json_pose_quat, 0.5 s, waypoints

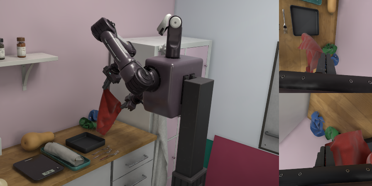R 479 -125 1081, 82 -3 -58, -38 72 -57, 2. L 499 19 1230, 49 10 -87, 87 -3 49, 2. Base. Camera -764 1255 1708, 60 -75 -27, -77 -64 6
{"right": {"position": [0.479, -0.125, 1.081], "rotation": [0.422, -0.325, 0.826, -0.181], "gripper": 0.002}, "left": {"position": [0.499, 0.019, 1.230], "rotation": [0.140, 0.686, 0.681, 0.216], "gripper": 0.002}, "base": [0.000, 0.000, 0.000]}

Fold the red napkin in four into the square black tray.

{"right": {"position": [0.484, -0.152, 1.098], "rotation": [0.351, -0.427, 0.807, -0.210], "gripper": 0.003}, "left": {"position": [0.498, 0.018, 1.217], "rotation": [0.187, 0.686, 0.679, 0.182], "gripper": 0.003}}
